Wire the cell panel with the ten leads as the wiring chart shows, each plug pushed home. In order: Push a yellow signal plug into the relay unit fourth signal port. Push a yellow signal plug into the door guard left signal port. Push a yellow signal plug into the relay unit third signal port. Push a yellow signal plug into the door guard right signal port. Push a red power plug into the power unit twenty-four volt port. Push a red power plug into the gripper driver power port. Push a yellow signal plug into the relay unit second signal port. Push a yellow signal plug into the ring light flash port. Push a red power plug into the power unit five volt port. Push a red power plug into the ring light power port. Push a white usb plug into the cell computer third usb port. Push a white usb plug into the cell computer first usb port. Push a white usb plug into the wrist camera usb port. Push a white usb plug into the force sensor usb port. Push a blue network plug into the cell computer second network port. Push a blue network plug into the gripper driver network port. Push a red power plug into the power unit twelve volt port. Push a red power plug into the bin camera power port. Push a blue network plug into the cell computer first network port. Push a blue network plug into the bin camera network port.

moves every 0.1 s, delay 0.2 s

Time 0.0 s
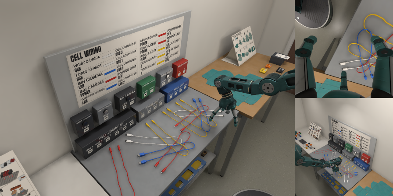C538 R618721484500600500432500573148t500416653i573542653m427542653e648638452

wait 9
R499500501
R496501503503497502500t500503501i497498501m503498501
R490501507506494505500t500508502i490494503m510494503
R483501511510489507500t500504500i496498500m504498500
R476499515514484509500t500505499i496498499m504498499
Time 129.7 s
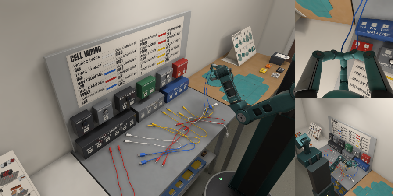C538 R611680552477548585403489480000t500494638i506503637m492504639e636691457

R502480472501503496500
R502480472501502496500
R502479471501502497500
R503479471501502497500
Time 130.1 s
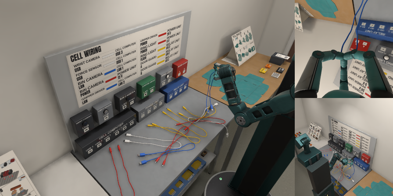C538 R613671539484548586401496484000t500494638i506503637m492504639e633692453

R502479471501502497500
R502479471501502497500
R502480473500502497500
R501484479500502498500
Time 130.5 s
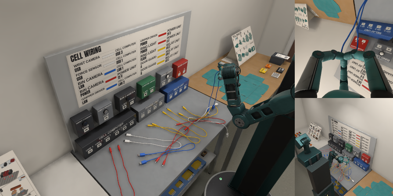C538 R614662526488547587401500486000t500494638i506503637m492504639e629692450

R500489486
R500494493
hold
hold
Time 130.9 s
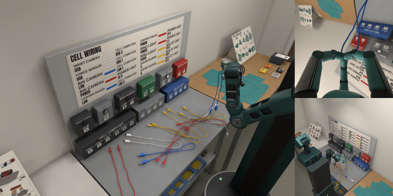C538 R615656518491547588401502488000t500494638i506503637m492504639e624690448

hold
hold
hold
hold
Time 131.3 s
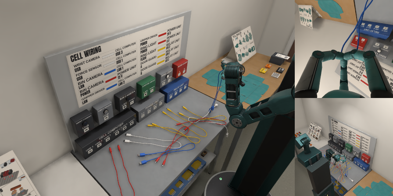C538 R615656518491547588401503488000t500494638i506503637m492504639e623690448

hold
hold
hold
hold
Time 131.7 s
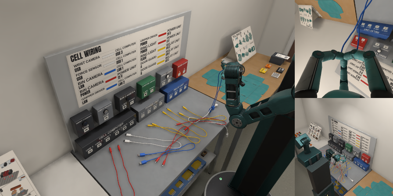C538 R615656518491547588401503488000t500494638i506503637m492504639e623690448

hold
hold
hold
hold
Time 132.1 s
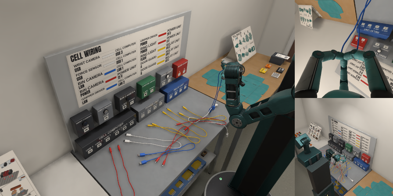C538 R615656518491547588401503488000t500494638i506503637m492504639e623690448

hold
hold
hold
hold
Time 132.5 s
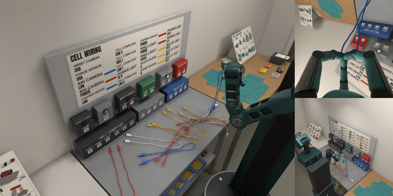C538 R615656518491547588401503488000t500494638i506503637m492504639e623690448

hold
hold
hold
hold
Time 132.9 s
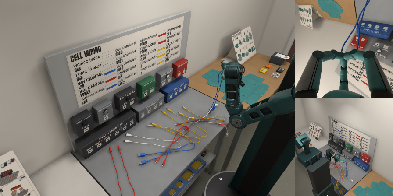C538 R615656518491547588401503488000t500494638i506503637m492504639e623690448

R505504497
R509510493
R514516489
R517520487
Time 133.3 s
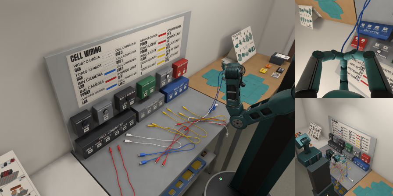C538 R616657517491547588401503488000t500494638i506503637m492504639e624690448

R518522486500500499500
R518523487
R517525488
R516526488
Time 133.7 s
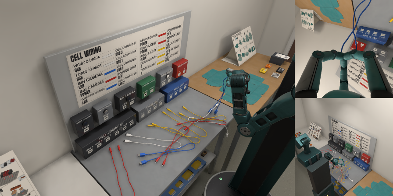C538 R624666512491547588401503488000t500494638i506503637m492504639e633697440

R515527489
R514527490
R513528490
R513528491
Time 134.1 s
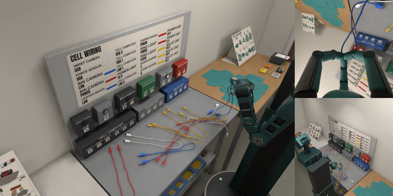C538 R631678507491547588401503488000t500494638i506503637m492504639e647703429

R512529492
R511529493
R510530493
R509528493
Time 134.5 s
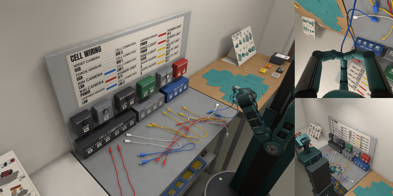C538 R636690503491547588401503488000t500494638i506503637m492504639e660705418

R507521495
R505514497
R502507498
R501502499
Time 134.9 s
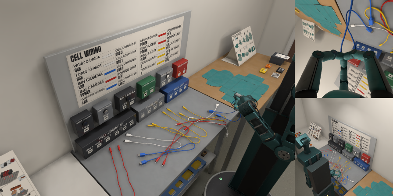C538 R640701501491547588401503488000t500494638i506503637m492504639e670704409

hold
hold
hold
hold
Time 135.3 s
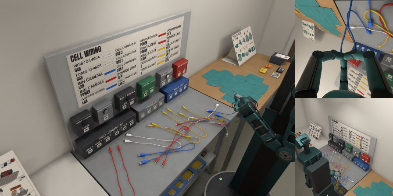C538 R640702501491547588401503488000t500494638i506503637m492504639e671704407

R496494504
R491487509
R485479515
R480473520
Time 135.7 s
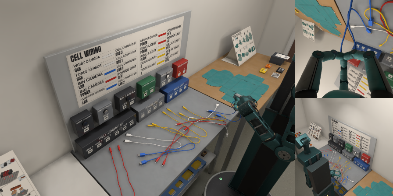C538 R639700502491547588401503488000t500494638i506503637m492504639e670704409

R478470522
R478469522
R478468522
R478467521
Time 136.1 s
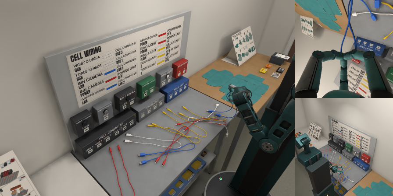C538 R630689510491547588401503488000t500494638i506503637m492504639e657705421

R478466519
R478466517
R479465516
R479463514
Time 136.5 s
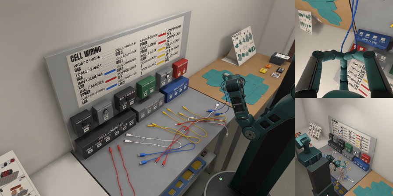C538 R620674519491548588401503488000t500494638i506503637m492504639e640700437

R481461509
R484459504
R487458499
R490457495501500501500
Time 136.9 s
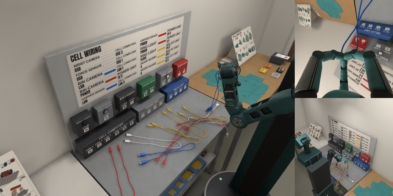C538 R612657524491547588401503488000t500494638i506503637m492504639e625690449

R492458492
R494462491
R495472493
R497482496
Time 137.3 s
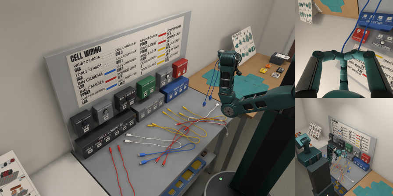C538 R607639521491547588401503488000t500494637i506503637m493504639e612677456

R498491499
R500497500
hold
hold
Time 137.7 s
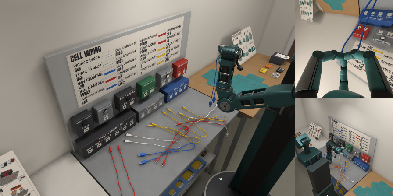C538 R606632520491547588401503488000t500494637i506503637m493504639e606670458

hold
hold
hold
hold
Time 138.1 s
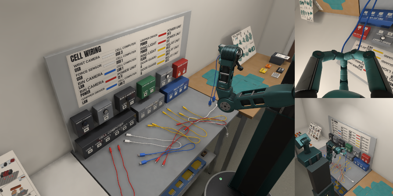C538 R606632520491547588401503488000t500494637i506503637m493504639e606670458

hold
hold
hold
hold
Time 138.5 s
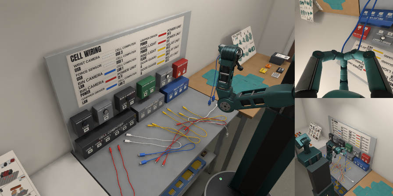C538 R606632520491547588401503488000t500494637i506503637m493504639e606670458

hold
hold
hold
hold
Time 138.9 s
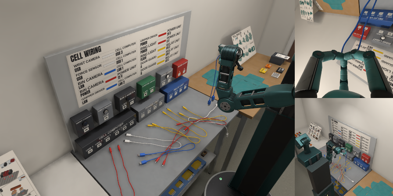C538 R606632520491547588401503488000t500494637i506503637m493504639e606670458

hold
hold
hold
hold
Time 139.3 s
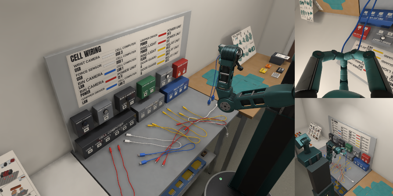C538 R606632520491547588401503488000t500494637i506503637m493504639e606670458

hold
hold
hold
hold
hold
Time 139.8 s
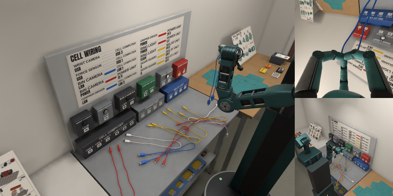C538 R606632520491547588401503488000t500494637i506503637m493504639e606670458

R495500493499499499500
R488501486499497499500
R481501477499495498500
R476502469499493498500
R473502465498492498500
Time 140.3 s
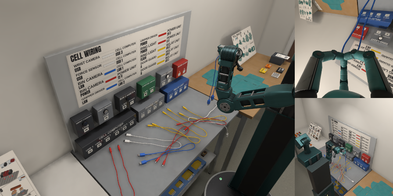C538 R604632517490548587401503486000t500494637i506503637m493504639e604670456

R472502465498491497500
R472502466498490496500
R473502466497489496500
R473502466497488497500
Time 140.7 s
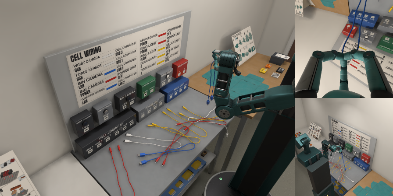C538 R593633502481550585403507475000t500494637i506503637m493504639e598671444

R473502466497488497500
R473502466497488496500
R472502466497487496500
R472502466496486496500
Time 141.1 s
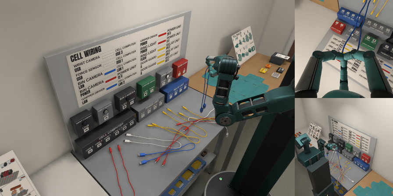C538 R581635487470554578410511458000t500494637i506503637m493504639e594670431

R472502466496486495500
R473501467497486495500
R473502467497485496500
R472502466498485496500
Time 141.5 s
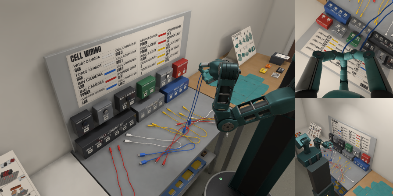C538 R568636471460561569421515441000t500494637i506503637m493504639e591668420

R472502466499485495500
R473502466499485495500
R473502466499485495500
R472501467500485495500
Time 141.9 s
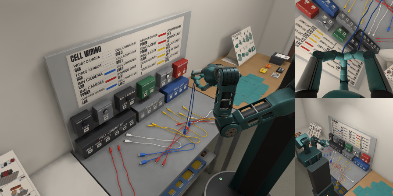C538 R556637456450566557437518424000t500495637i506503637m493504639e590666411

R472501467500485496500
R472502466499486496500
R473502466498486496500
R473502466498486496500
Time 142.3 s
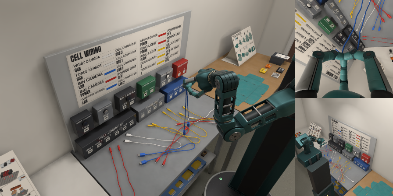C538 R544638440444570545457522412000t500495637i506503637m493504639e589664403

R472502467498486496500
R472501466497486495500
R472501467496487495500
R472501466496488495500
